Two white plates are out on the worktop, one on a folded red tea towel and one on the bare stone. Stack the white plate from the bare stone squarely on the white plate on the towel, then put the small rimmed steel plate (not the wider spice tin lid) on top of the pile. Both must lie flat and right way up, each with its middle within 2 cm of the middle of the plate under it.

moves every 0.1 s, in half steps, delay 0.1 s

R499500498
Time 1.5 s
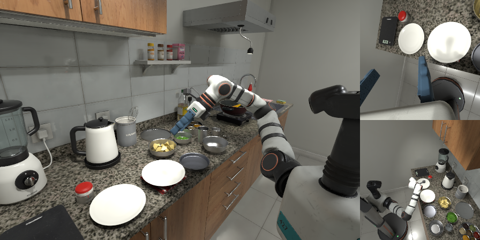C520 R499564408434575495523526594096e590551433

R501496497
R501490497e498494501
R499482498e498486504
R498474497e498478504
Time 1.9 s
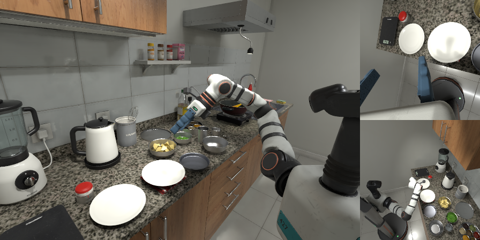C520 R499562408434575495523526594096e590549433

R500466496e498470501
R501460497e500462500
R499452498e502454496
R499450498e502452496
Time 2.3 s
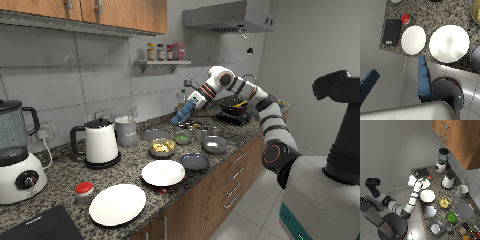C520 R499554408434575495523526594096e590543433

R500454496e500458500
R498460497e498464504
R499458498e498462501
R499458498e498464501
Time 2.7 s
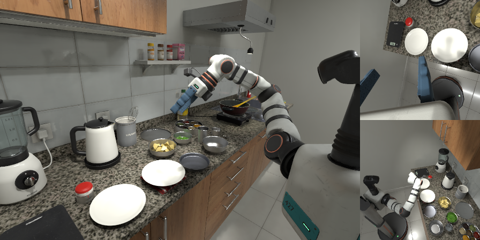C520 R499544408434575495523526594096e591532432

R501460497e499464503
R501462497e499466503
R499462498e499466503
R498462497e499464503
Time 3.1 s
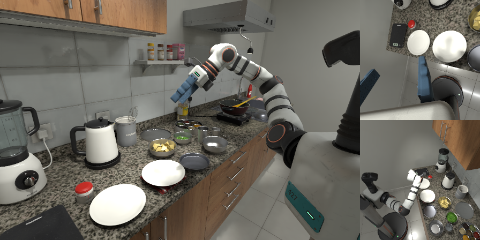C520 R499535408434575495523526594096e591522432

R500462496e498466504
R501458497e499462503
R499458498e499462503
R498458497e498462501
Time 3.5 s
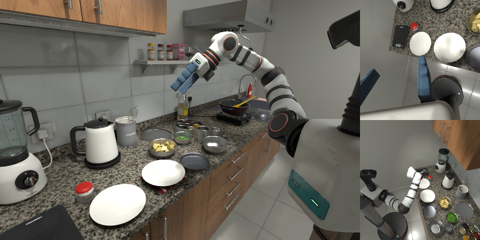C520 R499527408434575495523526594096e591515432

R500460496e499464503
R501460497e499464503
R499460498e499466503
R499460498e498462501
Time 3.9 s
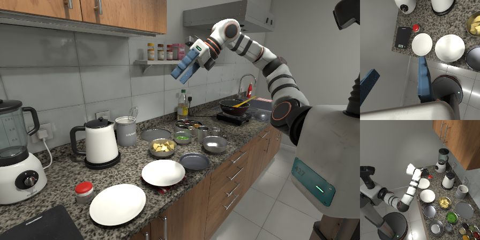C520 R499517408434575495523526594096e591504432

R500462496e499466503
R500462496e498466504
R499458498e499464503
R499460498e499464503
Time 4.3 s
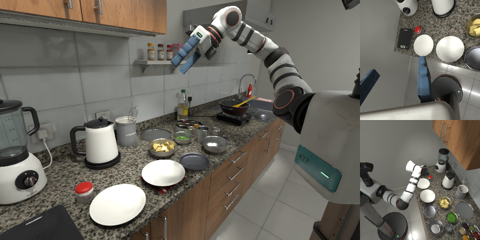C520 R499508408434575495523526594096e591495432

R500462496e499466503
R500460496e499464503
R501458497e499464503
R499460498e498464504
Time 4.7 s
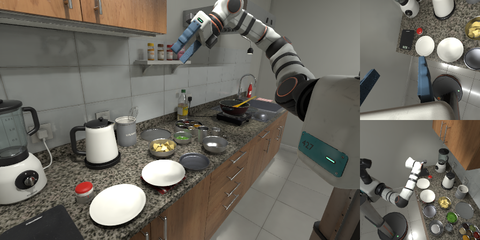C520 R499499408434575495523526594096e591486432

R498466497e497470507
R498472497e495478510
R501480497e495486508
R501490497e498494504
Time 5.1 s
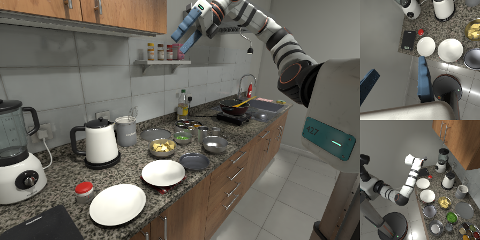C520 R499494408434575495523526594096e590481433

hold
hold
hold
R497500495500498500500
R493504488496494500500
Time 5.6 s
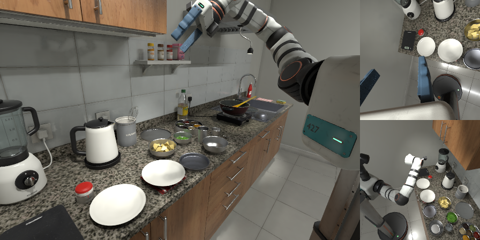C520 R499493408434575494522526594096e590480433

R488510477490490499500
R483516468484486500500
R479520457479480501500
R476524449472476500500
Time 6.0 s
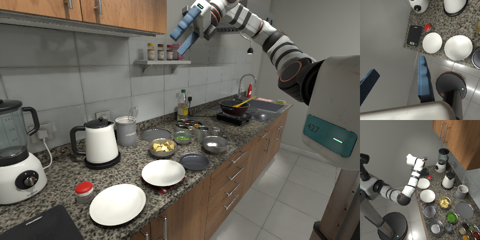C520 R496497401436574479512537592096e586484435

R475524443466474502500
R472524438460472503500
R472522435454474505500
R473518437448476506500
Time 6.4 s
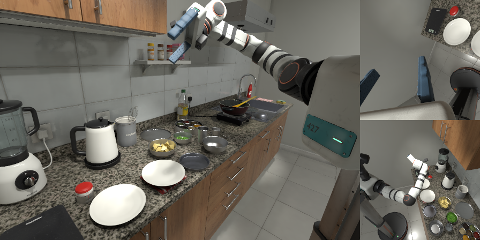C520 R490502388442561446494563577096e578497439

R473514444441480508500
R469512456437486508500e464608498
R464514468433492505500e478604490
R462518483430500505500e486610481
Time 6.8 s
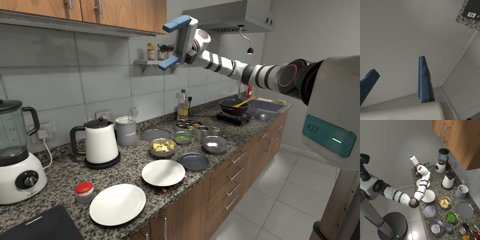C520 R483506379448525418483591538096e570519439

R460526499428508501500
R457542517429518494500
R454560532430526489500
R456584543431532483500
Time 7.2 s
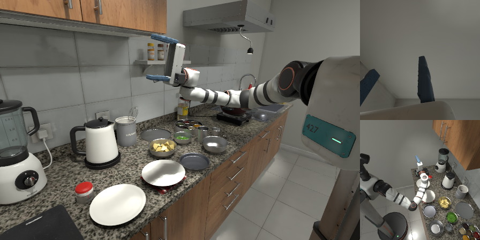C520 R475513382441486421486599493096e570539434

R461610547434536477500
R472636547439538469500
R487658541444540462500
R501676532451540455500
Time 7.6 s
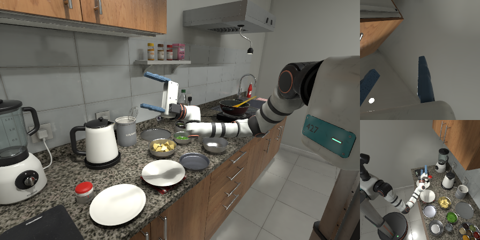C520 R468539393418467453496585448096e578562417

R504686518473544451500
R495680508508546448500
R490664495537536445500
R496648482545522442500
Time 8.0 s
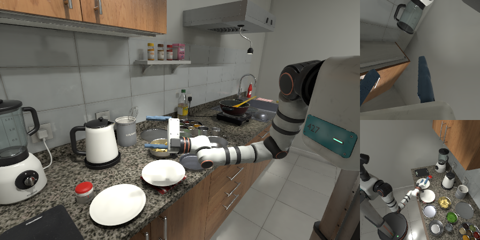C520 R467583396401503489508582443096e588575392

R510632470543510444500
R524618459538498444500
R531600451533488450500
R530576454531484458500
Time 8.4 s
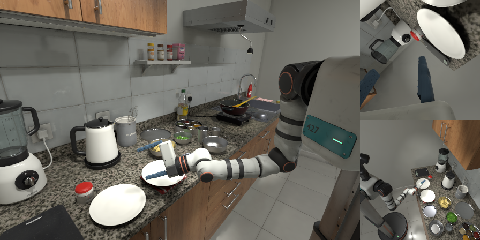C520 R470608389408539498537586465096e587577380

R523548465531482467500
R515528482530482477500
R508512493526484484500
R506504499520488490500
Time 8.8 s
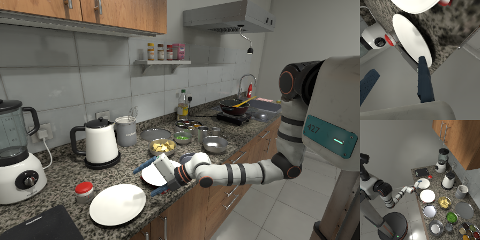C520 R475618382420559499559580490096e585577373

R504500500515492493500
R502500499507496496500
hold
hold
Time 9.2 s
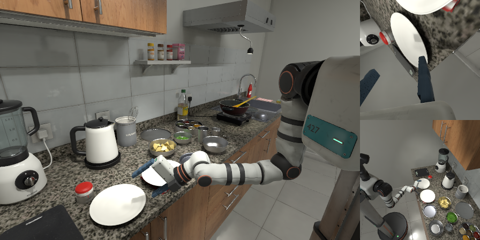C520 R475618382422563500563578500096e584577371

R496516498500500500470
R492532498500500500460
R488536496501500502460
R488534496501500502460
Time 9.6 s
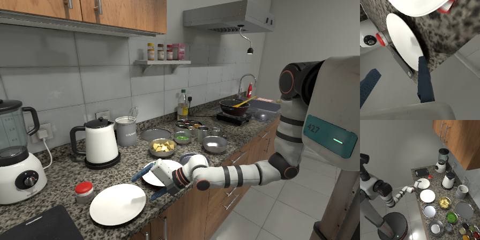C520 R474624382422563500563578500070e582577372

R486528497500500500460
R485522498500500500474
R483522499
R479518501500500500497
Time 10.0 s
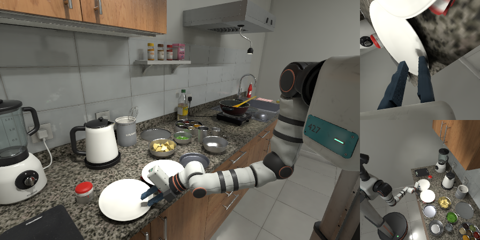C520 R470629382422563500563578500027e577577372

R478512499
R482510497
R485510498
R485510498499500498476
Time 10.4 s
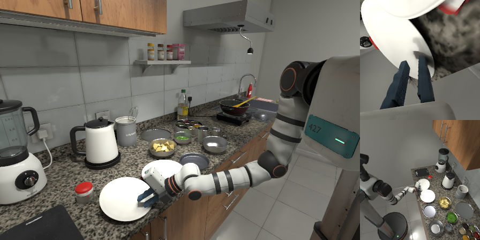C520 R467630382422562500562578500024e573576372

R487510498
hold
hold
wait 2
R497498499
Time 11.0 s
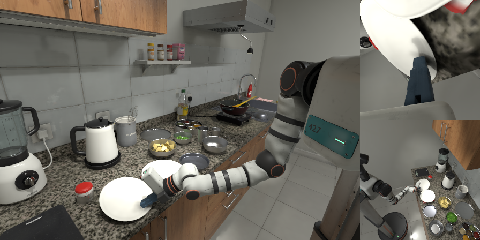C520 R466630382422562499562578500000e572576372

R499486498
R503480498
R511478498502500499514
R519474500500502500510
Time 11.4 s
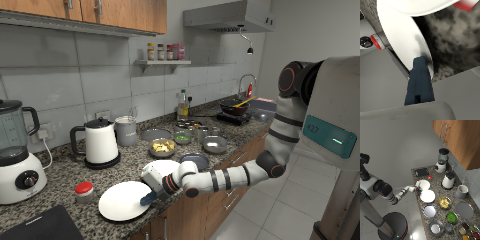C520 R466627382422563499563578500000e574577372

R531476505500502500529
R546474510500504500500
R556476515500504500540
R552480513501504502500
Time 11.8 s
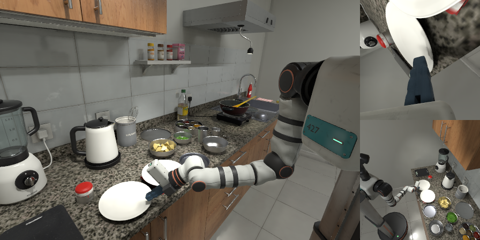C520 R473623383422563501563578499000e581577372

R540484508
R521492504500502500500
hold
R499500498
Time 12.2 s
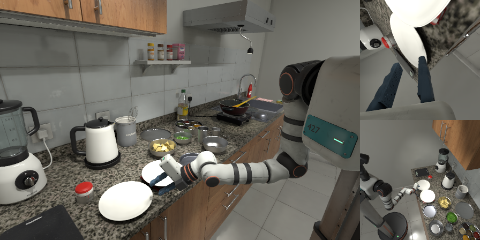C520 R482619386422562503562578498040e590577373

hold
R499502498502500499496
R493520497
R488536496500500500492
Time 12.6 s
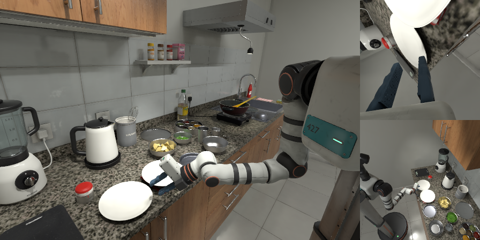C520 R481620386422563503563578498037e589577373

R484540496
R482534497500500500496
R480528498
R480522498502500499496
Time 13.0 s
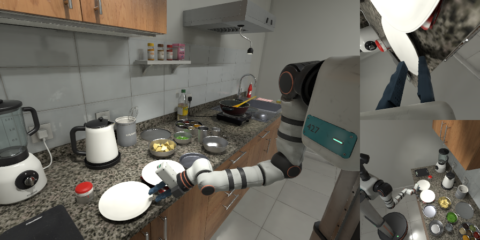C520 R478627385422563503563578498028e585577373

R480514498
R480508498500500500500
R481504500
R486502499
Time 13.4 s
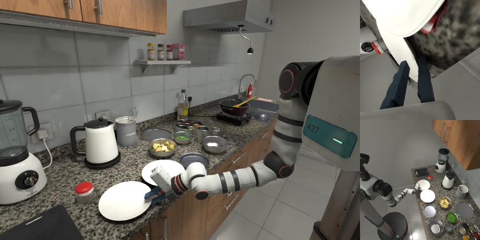C520 R473631385423563503563577498024e579577373

R493502500
R497502499500500500497
R497502499500500500497
hold
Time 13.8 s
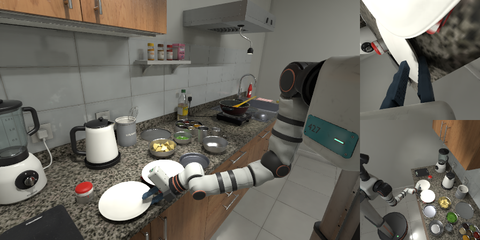C520 R471631385422563503563578498024e577577374

R497502499500500500476
hold
hold
R497504499
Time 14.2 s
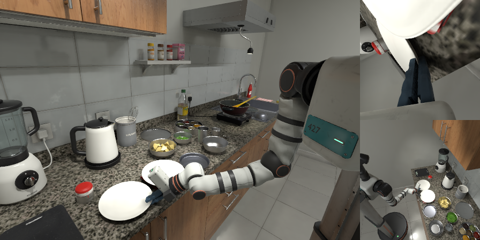C520 R471631386422562503562578498005e577577374

hold
hold
hold
R496486493500500500500
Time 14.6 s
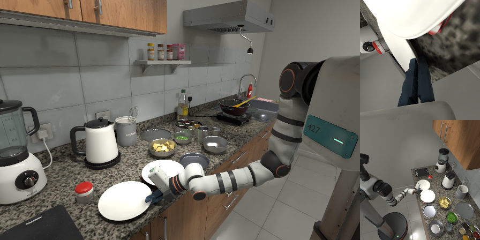C520 R471631386421562503562579498004e577577374

R491466489501500506500
R491448489502500511500
R499438494499500514500
R503442498499500514500
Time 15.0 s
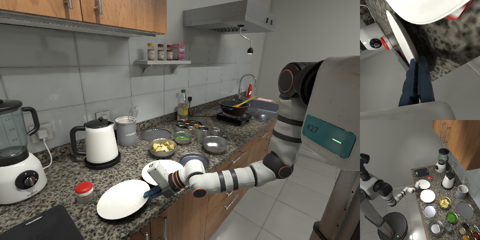C520 R470622384418557503557582498004e580577372

R501450502501500513500
R501470502501500509500
hold
hold
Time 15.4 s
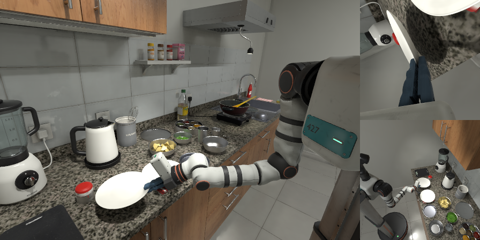C520 R470615385415553503553585498004e582577372

hold
hold
R502496496500500504500
R510494505500502504500
R526492519500508504500
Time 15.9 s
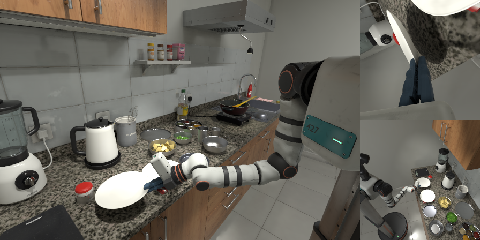C520 R470615385415552503552585498004e583577372

R544486539502516503500
R563484553502522503500
R571486562500528504500
R574490568500532504500
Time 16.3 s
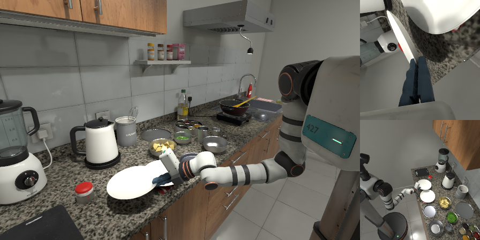C520 R481613395416551516550586491004e595576378

R569496568502532503500
R563504565503532505500
R555512556503528505500
R543520544502520503500
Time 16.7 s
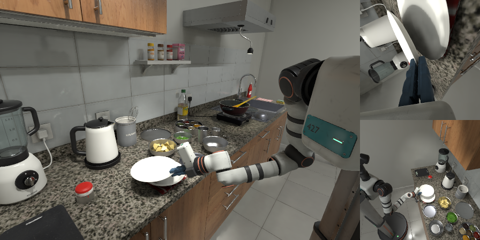C520 R496613409421549536544587479004e605573387

R528526527503512501500
R512528512
R503526501
R499520498
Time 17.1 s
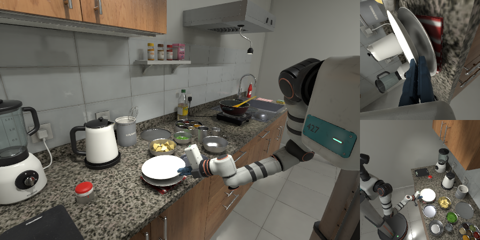C520 R501619415424549542543587476004e606572390

R500512500496502493524
R500502500489502481500
R502496499486502473500
R501498495485500472500
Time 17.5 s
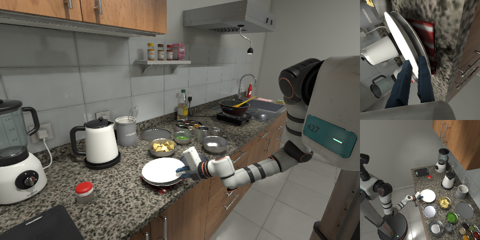C520 R501622415428556541548583472029e604572388

R500500493488498477500
R500500496493498488500
R501500497498500497500
hold
